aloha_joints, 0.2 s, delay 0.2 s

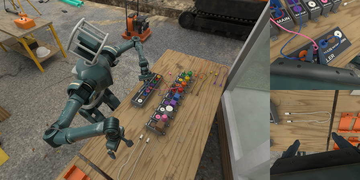R joints 132 75 -111 96 -78 108 -159, 399 -442 235, 0 0 -100, 0 -100 0, 110. L joints 86 68 -97 131 77 -44 8, 403 140 76, 34 -54 -77, -84 -53 0, 13. Torso joints 371. Base. Camera 607 -685 988, -24 63 -74, 95 31 -4
[1.507, 1.190, -1.690, 2.290, 1.346, -0.771, 0.146, 0.12, 2.304, 1.315, -1.944, 1.675, -1.355, 1.889, -2.781, 1.00, 0.371, 0.000, 0.000, 0.000]

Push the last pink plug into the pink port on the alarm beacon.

[1.473, 1.182, -1.707, 2.276, 1.306, -0.749, 0.149, 0.00, 2.303, 1.311, -1.944, 1.672, -1.354, 1.888, -2.781, 1.00, 0.370, 0.000, 0.000, 0.000]
